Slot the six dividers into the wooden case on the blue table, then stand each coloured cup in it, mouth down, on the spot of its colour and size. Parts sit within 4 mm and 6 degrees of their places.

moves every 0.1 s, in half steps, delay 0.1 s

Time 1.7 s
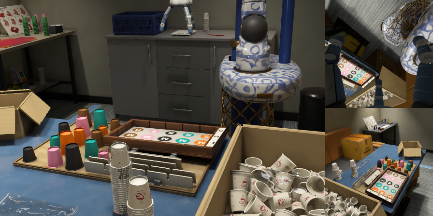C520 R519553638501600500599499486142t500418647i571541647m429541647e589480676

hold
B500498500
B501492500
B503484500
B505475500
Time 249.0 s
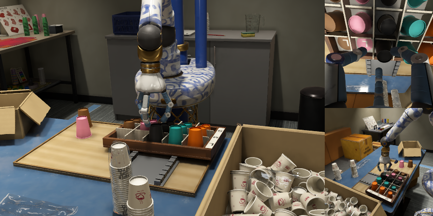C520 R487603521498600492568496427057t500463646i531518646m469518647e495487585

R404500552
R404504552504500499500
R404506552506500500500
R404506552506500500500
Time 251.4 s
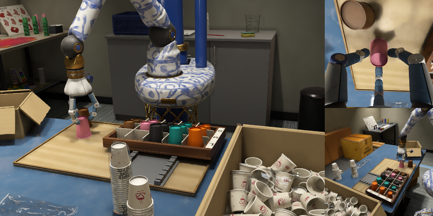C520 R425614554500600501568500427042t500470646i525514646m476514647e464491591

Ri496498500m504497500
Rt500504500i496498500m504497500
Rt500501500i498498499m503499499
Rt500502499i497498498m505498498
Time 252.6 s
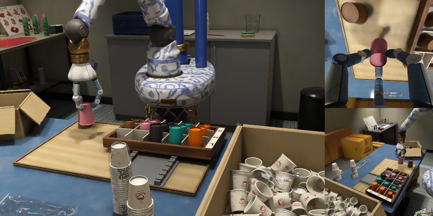C520 R433599549500600499568500427035t500473646i522512646m479512646e472485596

R595476444494500500500
R598486444
R598488444496500498500
R598492441494500500500
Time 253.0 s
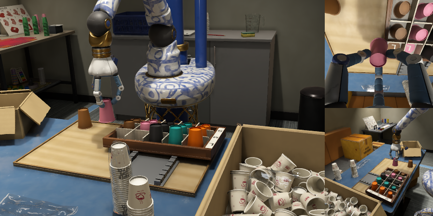C520 R453594538499600496568498427035t500473646i522512646m479512646e481482597

R598496444494500500500
R589504449
R575514457497500500500
R549522470
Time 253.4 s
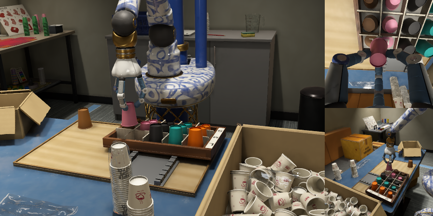C520 R472594527498600494568496427035t500473646i522512646m479512646e488482593

R525522485
R507514496i498499500
hold
hold
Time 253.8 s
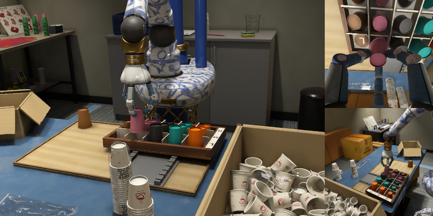C520 R477598524498600493568496427035t500473646i522512646m479512646e491484589

hold
R500506497
R500512497499500501500
R500516497
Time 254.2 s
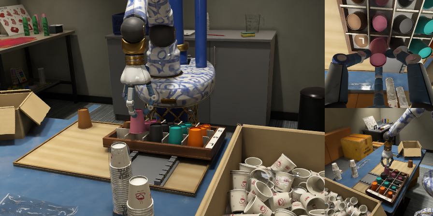C520 R477599523498600493568496427035t500473646i522512646m479512646e490484589

R500514500
R500510500
hold
R500500500
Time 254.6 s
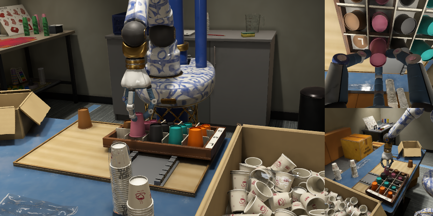C520 R477602523498600492568496427034t500473646i522512646m479512646e490485588

Ri498498499
R500500500
R500506500501500499500
R501516499t500502499i497499499m502498499
R500526497501500499500
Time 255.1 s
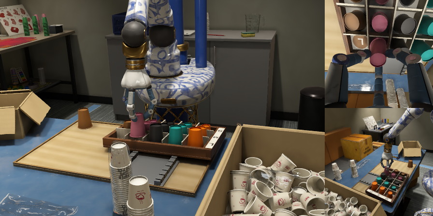C520 R477602523498600493568496427034t500473646i522512646m479512646e490486587

R500532497
R499528499t500502500
R500522500
R500510500
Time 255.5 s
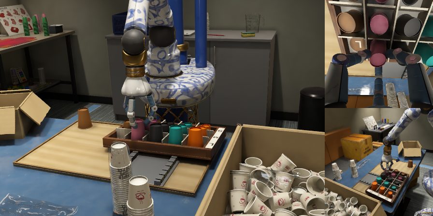C520 R477608522499600493568496427034t500474646i521512646m479511646e489489583

R500504500
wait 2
Ri499499499m502499499
Rt500501500i499500500m501500500
Rt500499500i501500500m499500500
Rt500498500i501501500m499501500
